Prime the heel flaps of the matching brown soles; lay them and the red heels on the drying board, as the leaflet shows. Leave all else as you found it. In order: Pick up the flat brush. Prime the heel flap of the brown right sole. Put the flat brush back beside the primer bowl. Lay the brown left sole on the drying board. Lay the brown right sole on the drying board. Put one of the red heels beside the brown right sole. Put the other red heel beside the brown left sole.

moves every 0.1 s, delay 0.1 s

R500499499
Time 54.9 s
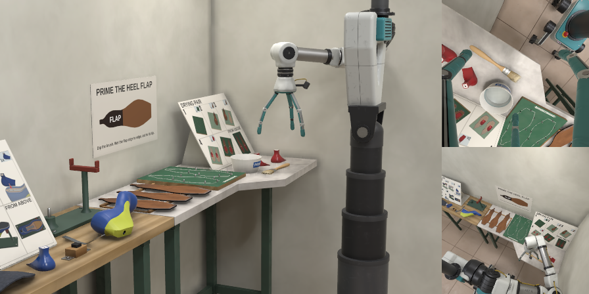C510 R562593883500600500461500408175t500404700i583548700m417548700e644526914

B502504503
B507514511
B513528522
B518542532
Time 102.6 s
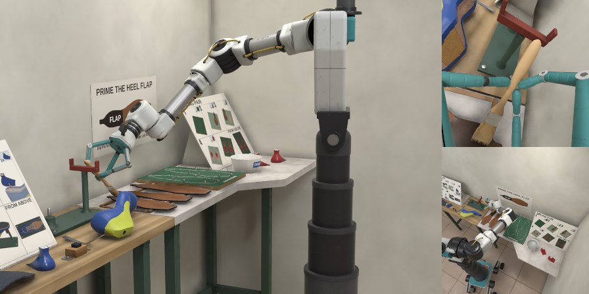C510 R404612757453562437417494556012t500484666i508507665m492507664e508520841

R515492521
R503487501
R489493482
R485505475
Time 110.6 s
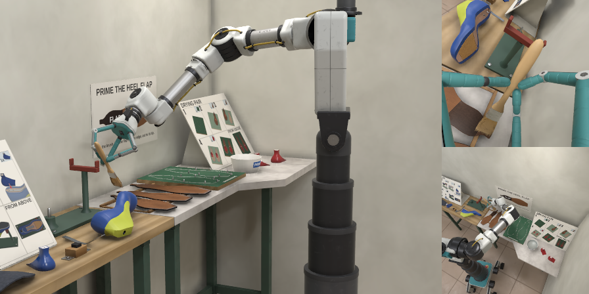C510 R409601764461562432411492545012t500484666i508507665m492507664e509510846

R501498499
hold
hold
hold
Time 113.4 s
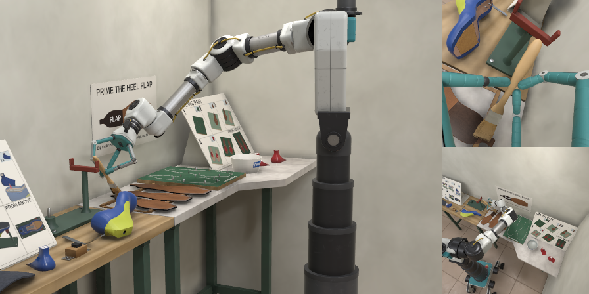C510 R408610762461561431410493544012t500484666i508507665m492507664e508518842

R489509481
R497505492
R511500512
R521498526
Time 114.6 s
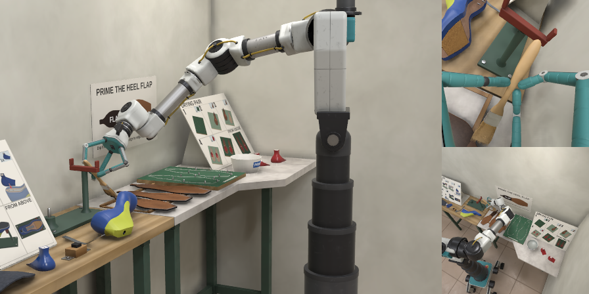C510 R402612759462561431410493544012t500484666i508507665m492507664e505521835

R515492518
R502488500
R489494483
R485504478
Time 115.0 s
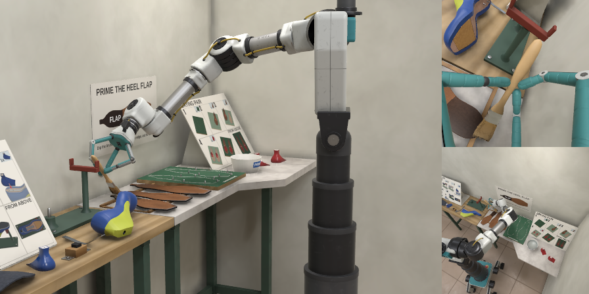C510 R406609764461561431410493544012t500484666i508507665m492507664e508518842

R490508483
R497505493
R511501511
R520498524
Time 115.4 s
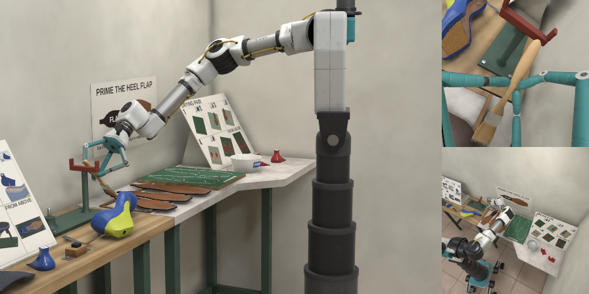C510 R402612759462561431410493544012t500484666i508507665m492507664e505520836

R515492518
R502487501
R489494483
R485504478
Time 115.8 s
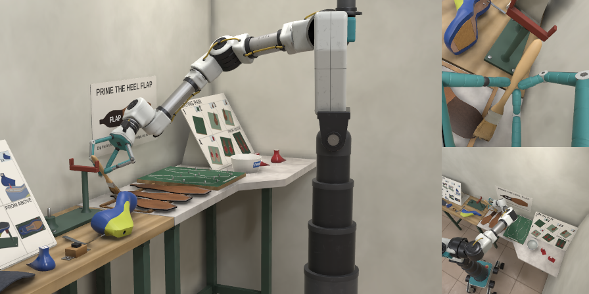C510 R406609764461561431410493544012t500484666i508507665m492507664e508518842

R490509482
hold
hold
hold
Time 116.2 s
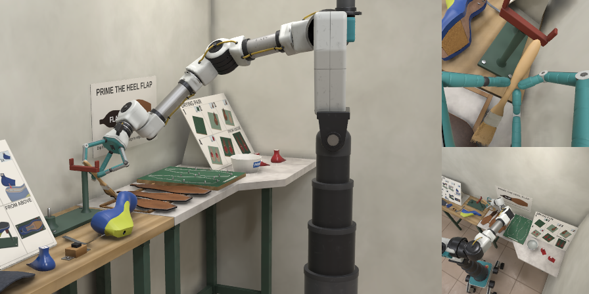C510 R402612759462561431410493544012t500484666i508507665m492507664e505521835

hold
hold
R512499514
R520497525
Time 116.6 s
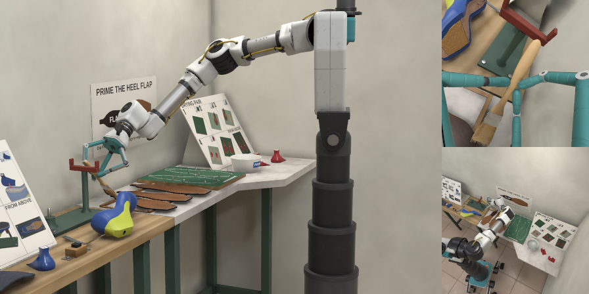C510 R402612759461561431410493544012t500484666i508507665m492507664e505521835

R515491520
R502487501
R489494483
R485505477
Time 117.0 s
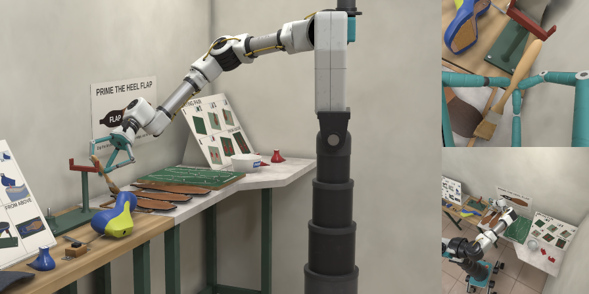C510 R406609764461561431410493544012t500484666i508507665m492507664e508518842

R490508482
R497504493
R510500512
R520498524
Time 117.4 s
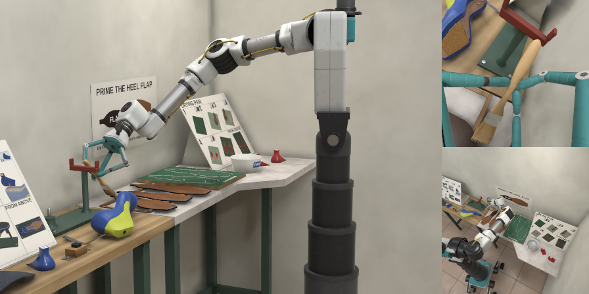C510 R402611759462561431410493544012t500484666i508507665m492507664e505520836

R515493518
R502488501
R489494484
R485504478
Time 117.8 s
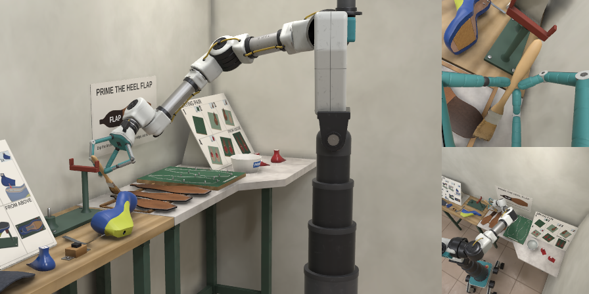C510 R406609764461561431410493544012t500484666i508507665m492507664e508518842

R490508482
R497504492
R510500511
R520498524
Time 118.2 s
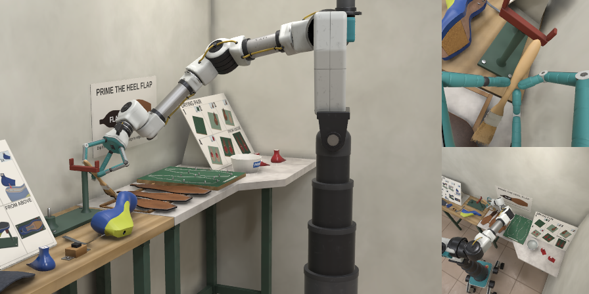C510 R402612759462561431410493544012t500484666i508507665m492507664e505520836

R515493519
R502488501
R489494484
R485504477
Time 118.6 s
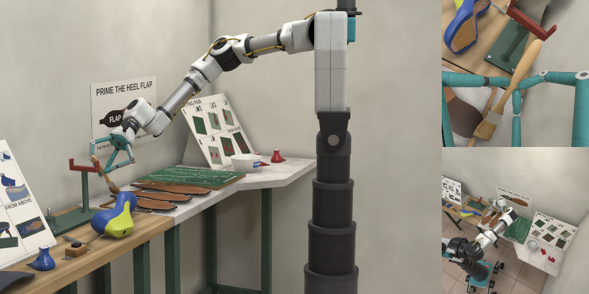C510 R406609764461561431410493544012t500484666i508507665m492507664e508518842

R490508482
R497505493
R510500512
R520498524
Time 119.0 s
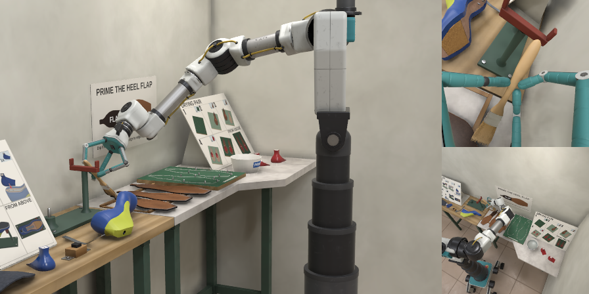C510 R402612759462561431410493544012t500484666i508507665m492507664e505520835

R515492518
R502488500
R489494484
R485504478
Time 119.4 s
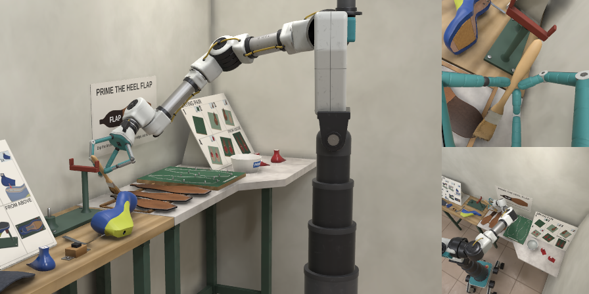C510 R406609764461561431410493544012t500484666i508507665m492507664e508518842

R490508483
hold
hold
hold
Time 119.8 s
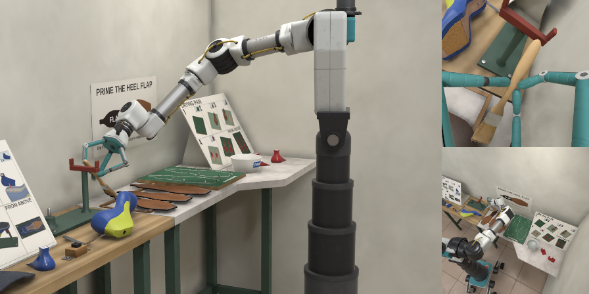C510 R402612759462561431410493544012t500484666i508507665m492507664e505520835

hold
hold
R512500513
R522499524
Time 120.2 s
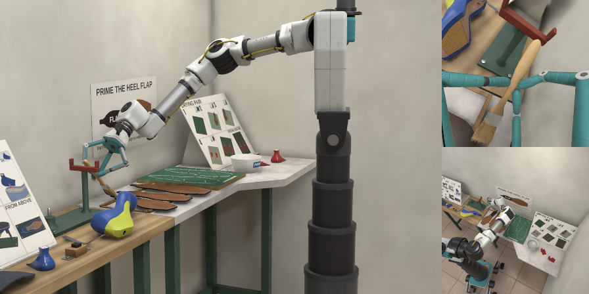C510 R402612759461561431410493544012t500484666i508507665m492507664e505521836

R522493525
R516485512
R514476494500501500500
R519472481500502500500
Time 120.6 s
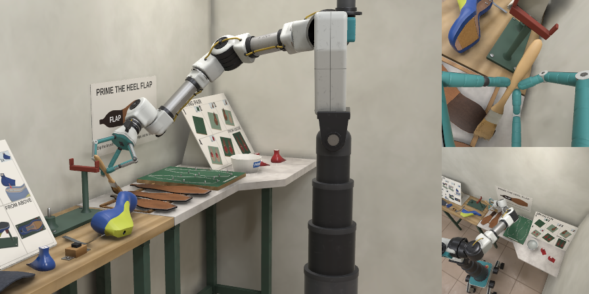C510 R408609766461561431411493544012t500484666i508507665m492507664e509518844

R527469472500503500500
R531470469500504500500
R529474471500504500500
R524480476500503499500
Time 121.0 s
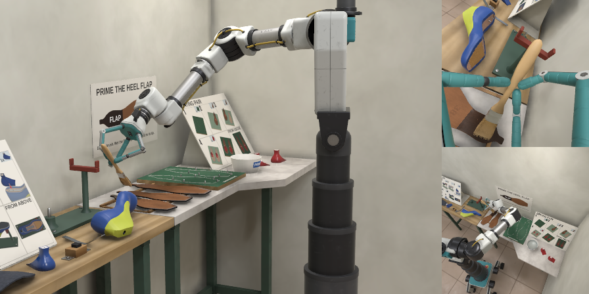C510 R417600758458561433412493548012t500484666i508507665m492507664e512510850

R515487486
R508493493
hold
hold
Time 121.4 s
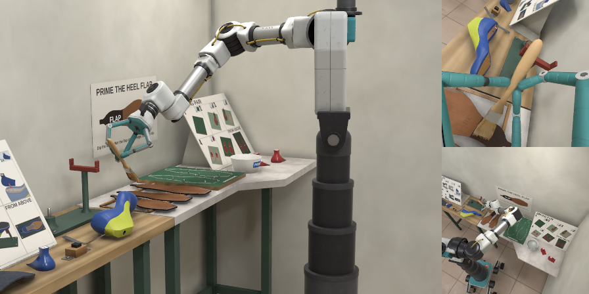C510 R421596753457562434413493550012t500484666i508507665m492507664e513506852

hold
R506499505
R512499513
R522498527
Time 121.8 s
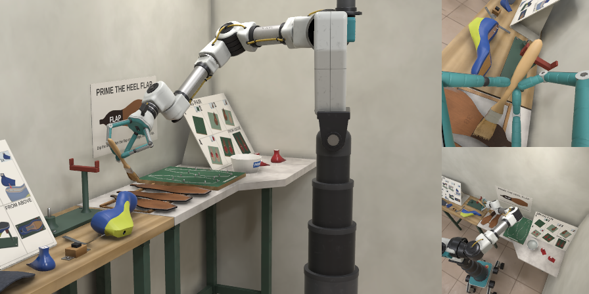C510 R422596754458562434413493549012t500484666i508507665m492507664e514506852

R531497539500499500500
R538497548500499499500
R542497552500498499500
R542497553
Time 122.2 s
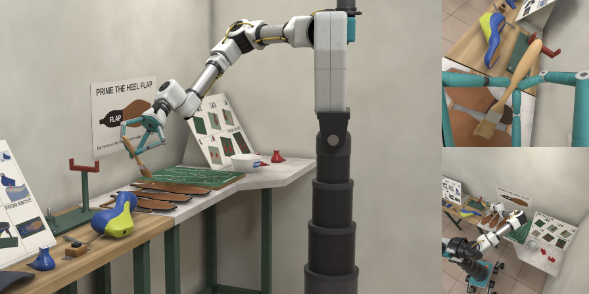C510 R432595768458562434413493549012t500484666i508507665m492507664e523504862

R543498553500498499500
R542498553
R543498553500498498500
R543497553
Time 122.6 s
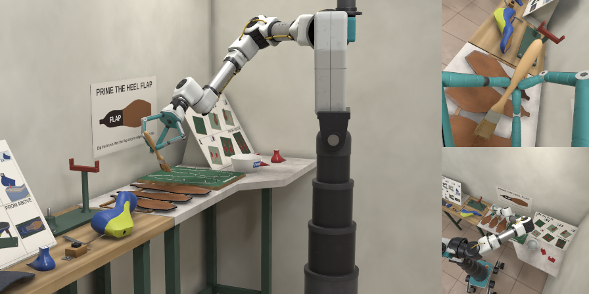C510 R447595786459562433412494548012t500484666i508507665m492507664e539501874

R542496553500498498500
R543496553
R542496553500498499500
R542496553500498499500
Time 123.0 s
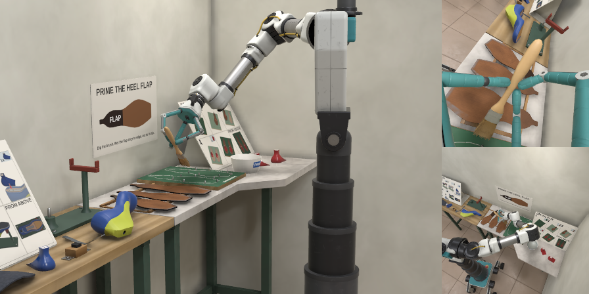C510 R461594805461562432412495546012t500484666i508507665m492507664e556497882

R542496553500498498500
R543497553500498498500
R543497553500498498500
R543497553
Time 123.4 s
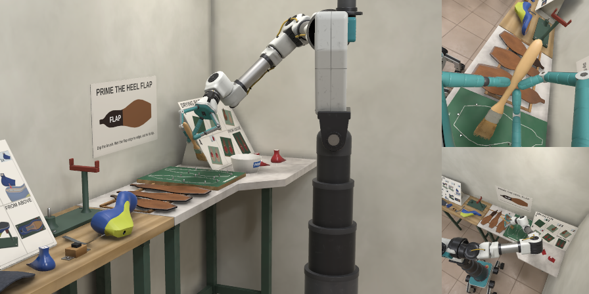C510 R475593823463563432411496545012t500484666i508507665m492507664e575499887

R543496554500498499500
R543496553500498498500
R542497552
R540498550500498498500e532509497
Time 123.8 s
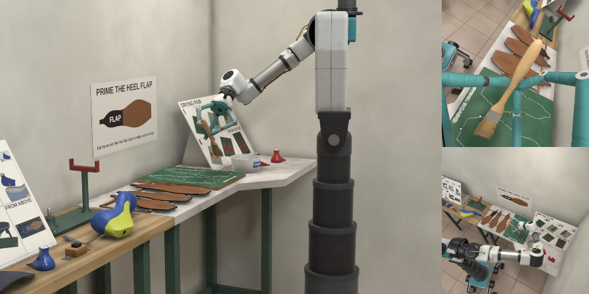C510 R490593842465563431410497544012t500484666i508507665m492507664e594504887

R538500548e525505497
R537502546501498499500
R535504544
R534504542500498499500
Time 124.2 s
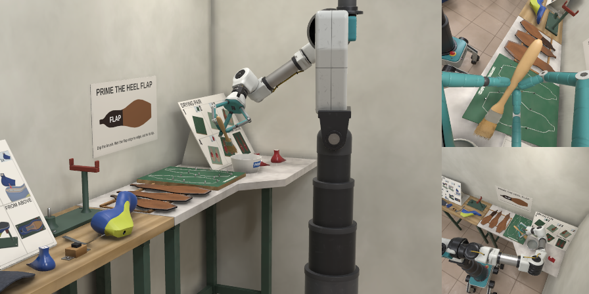C510 R503593859466564431409498542012t500484666i508507665m492507664e604507886

R532503539
R526502531
R519501522501499499500e498495502
R511500512e494491503
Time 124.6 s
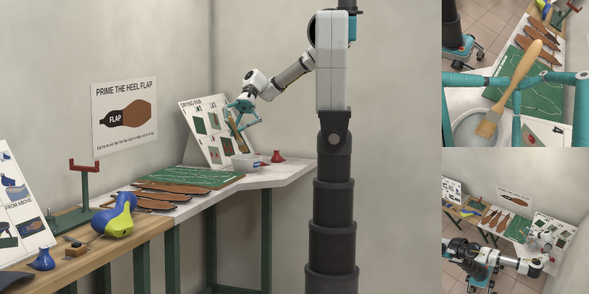C510 R513595872468563430409499541012t500484666i508507665m492507664e608507885

Re493491503
hold
hold
hold
